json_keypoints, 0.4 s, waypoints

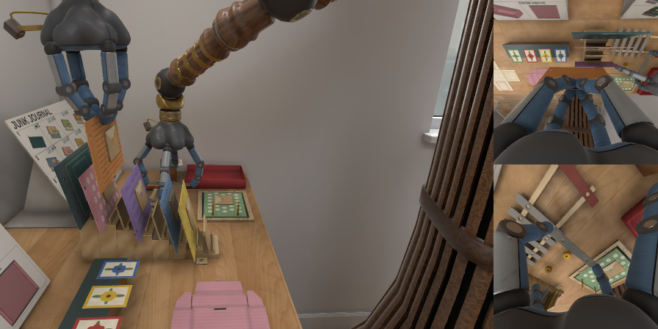R 689 -92 69, 1 1 -100, -97 -26 -1, 117, tips 0 -69 179, 142 0 162, 0 68 179, -141 0 162. L 667 261 321, -10 -3 -99, 88 -47 -7, 1, tips 0 11 178, 11 1 178, 0 -10 178, -10 0 178. Base. Camera 318 799 434, 15 -94 -30, -98 -18 6
{"right": {"points": [687.1, -92.6, 189.1, 755.1, -74.0, 70.1, 622.3, -109.4, 68.2], "thumb": [0.0, -68.7, 179.1], "index": [141.5, -0.1, 161.6], "middle": [0.1, 68.3, 179.1], "ring": [-141.1, -0.1, 161.5]}, "left": {"points": [679.4, 264.6, 440.6, 676.8, 256.1, 320.4, 657.9, 266.2, 322.0], "thumb": [0.0, 11.2, 177.6], "index": [10.6, 0.6, 177.9], "middle": [0.0, -9.8, 178.2], "ring": [-10.2, 0.1, 178.2]}, "base": [0.0, 0.0, 0.000]}

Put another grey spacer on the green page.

{"right": {"points": [594.9, -77.3, 198.1, 654.6, -62.8, 78.2, 535.8, -92.1, 78.0], "thumb": [0.0, -67.5, 179.0], "index": [141.4, -0.1, 161.8], "middle": [0.1, 65.8, 178.9], "ring": [-140.2, -0.1, 162.0]}, "left": {"points": [677.6, 264.4, 440.4, 676.4, 256.6, 320.2, 658.7, 266.0, 321.4], "thumb": [-1.0, -6.6, 165.3], "index": [-15.5, -4.3, 159.8], "middle": [1.0, 24.2, 151.2], "ring": [19.8, -0.8, 156.2]}, "base": [0.1, -0.3, -0.001]}
